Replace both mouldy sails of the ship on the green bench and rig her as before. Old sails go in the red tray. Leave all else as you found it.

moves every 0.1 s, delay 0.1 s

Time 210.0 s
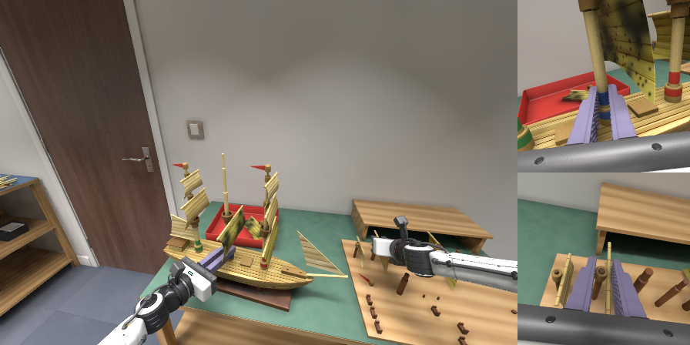C524 R608625391522552582597495477023e617549277 L475618378557509582582500443015e405600255

hold
hold
hold
R500499500
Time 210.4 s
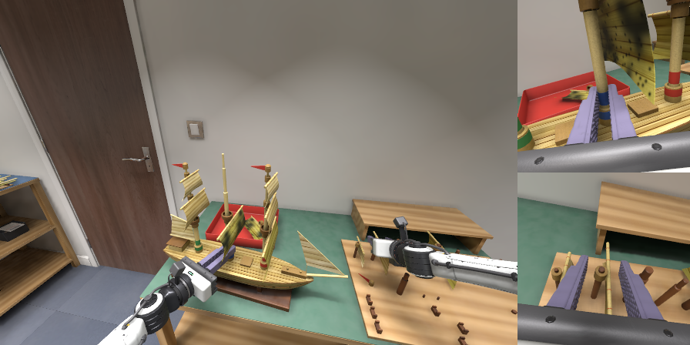C524 R608625391523553582597495477047e617549277 L475618378557509582582500443015e405600255

R498492494
R496483485
R491475477
R484472473
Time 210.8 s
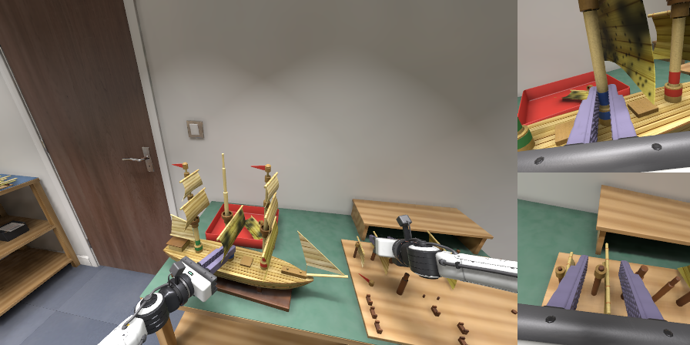C524 R606619385523553582597495477047e621546272 L475618378557509582582500443015e405600255

R475471472
R467473471499501501500
R460476472e502493498
R456478474500500501500e498493505
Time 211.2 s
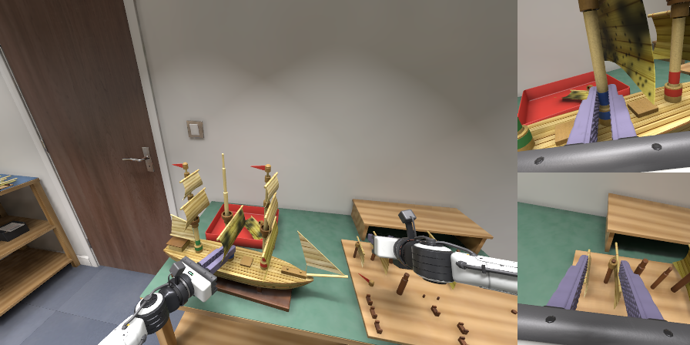C523 R594608374523553582597495476047e624544267 L475618378557509582582500443015e405600255

R455479475500499501500e495494510
R454480475499499502500
R453481476498499502500
R453482476497499502500
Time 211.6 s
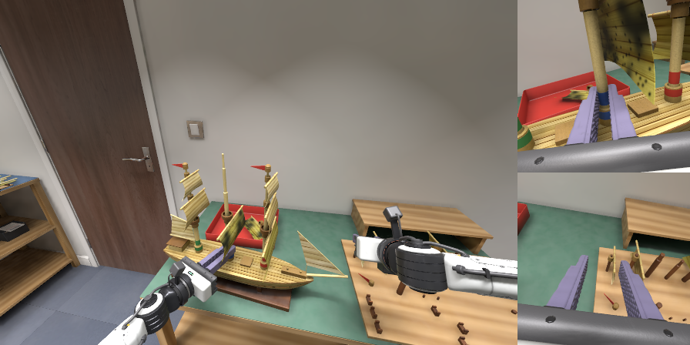C524 R571597361520555581597497478047e621540272 L475618378557509582582500443015e405600255

R453482476497499503500
R452483476498498503500
R452485475497497503500e475490528
R452486475496497504500e472488528
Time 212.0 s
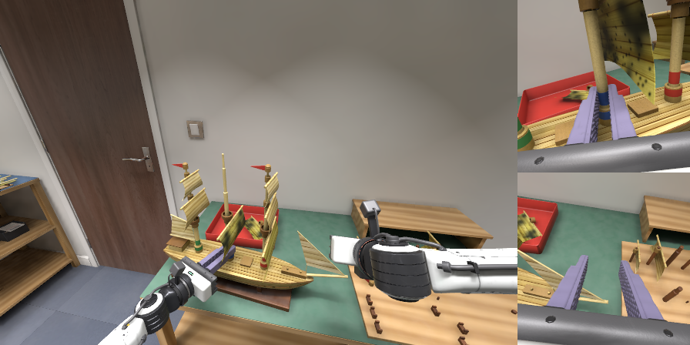C524 R550590350515559579598501481047e612537284 L475618378557509582582500443015e405600255

R451487476497498504500e468490530
R450489476497498504500
R449490478497498504500
R449491480497498503500
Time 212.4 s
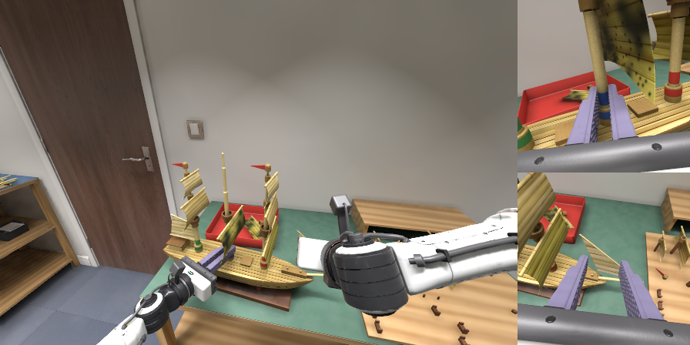C524 R530585341509563577598506483047e601534294 L475618378557509582582500443015e405600255

R448491484498498503500
R446491489499499502500e444482519
R446492497500501500500e437468512
R446491504502502499500e434462503
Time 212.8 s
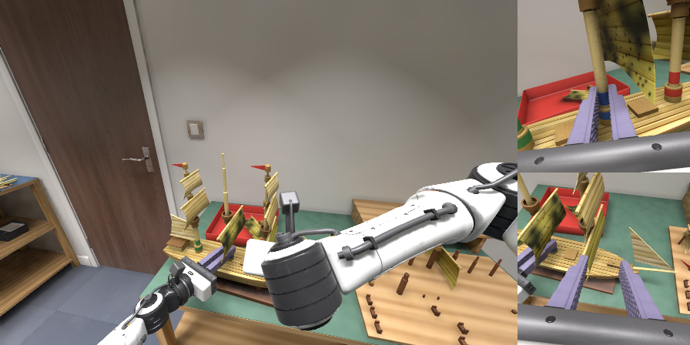C524 R506581335506565576598508485047e577530305 L475618378557509582582500443015e405600255

R450492515504504498500e438473498
R455493525505505497500
R461496535506506496500
R467498543506506495500
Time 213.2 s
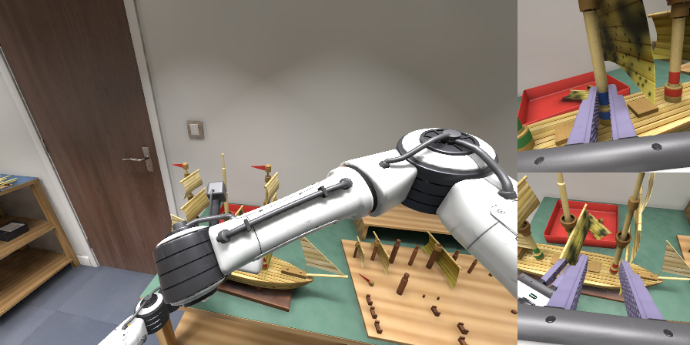C524 R483577346517558579597504476047e543520306 L475618378557509582582500443015e405600255

R474500548506505495500
R479501549505503496500
R484502543503501498500
R488501533502500500500
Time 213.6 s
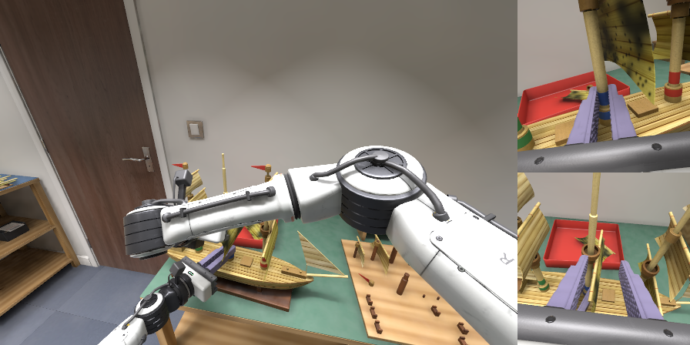C524 R474578364526552581595500469047e531524303 L475618378557509582582500443015e405600255

R494501520
R499501508501499500500
R500501502
hold
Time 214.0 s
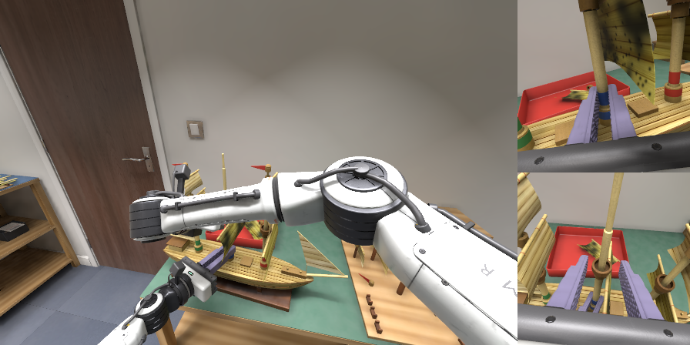C524 R472578371526551582595500469047e526527302 L475618378557509582582500443015e405600255

hold
hold
R502506506
R503511511
R503511511
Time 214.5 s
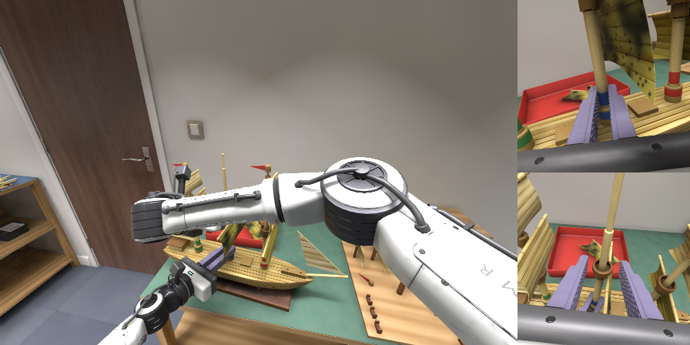C523 R473580373526551582595500469047e527529303 L475618378557509582582500443015e405600255

R502508509
R502507507
R502507506
R501504504
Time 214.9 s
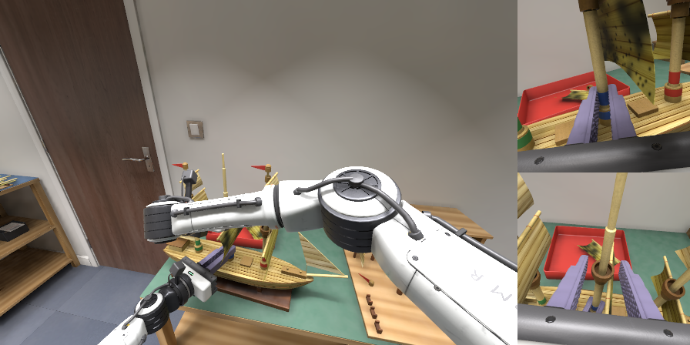C524 R474584377526551582595500469047e527531303 L475618378557509582582500443015e405600255

R501501502
hold
hold
R500500500500500499460
R500500500500500499460
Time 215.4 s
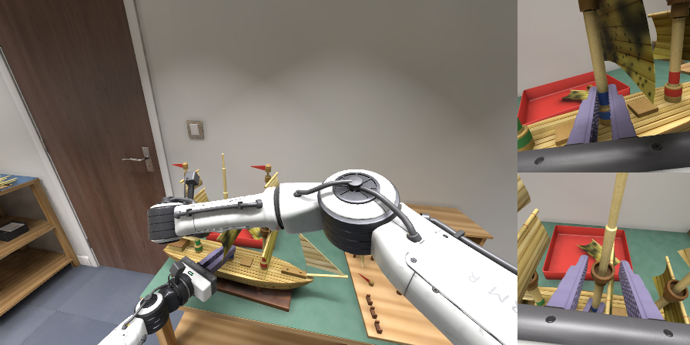C524 R474584378526551582595500470047e527531303 L475618378557509582582500443015e405600255

R500500500500500500460
R500500500500500500460
hold
hold
R500498500
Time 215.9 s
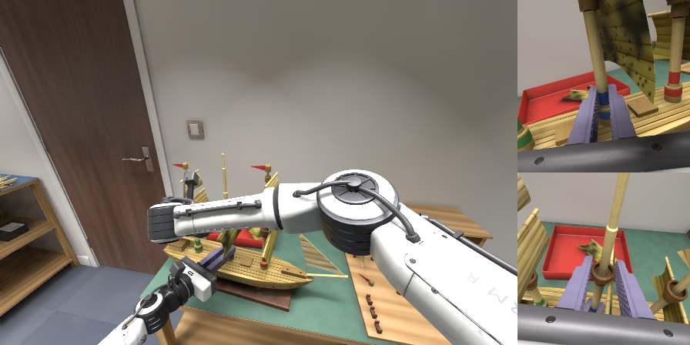C524 R474584378526551582595500470034e526531303 L475618378557509582582500443015e405600255

R500489500
R500478500
R500470500
R500466500
